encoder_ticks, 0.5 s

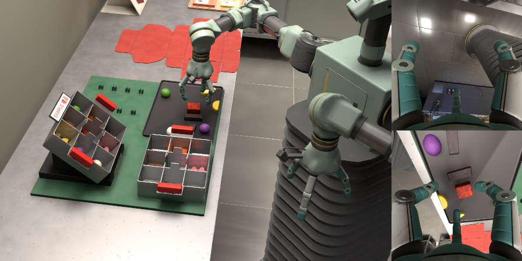R joints 105 107 -105 124 -130 111 -118, 242 -518 106, 0 1 -100, 16 -99 -1, 78, tips 0 -47 147, 41 24 147, -40 24 147. L joints 116 48 -90 112 -111 126 -69, 418 233 311, 0 0 -100, 0 -100 0, 142, tips 0 82 147, 71 -41 147, -71 -41 147. Torso joints 402. Base. Camera 1261 944 1259, -46 -66 -59, -84 54 4
3244,3267,849,3463,567,3316,706,78,0,-47,147,41,24,147,-40,24,147,3367,2597,1022,3319,782,3485,1264,142,0,82,147,71,-41,147,-71,-41,147,402,0,0,2048

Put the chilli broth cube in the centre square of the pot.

3247,3288,806,3442,558,3272,701,79,0,-48,147,41,24,147,-41,24,147,3366,2598,1023,3320,781,3484,1266,142,0,82,147,71,-41,147,-71,-41,147,403,0,0,2048
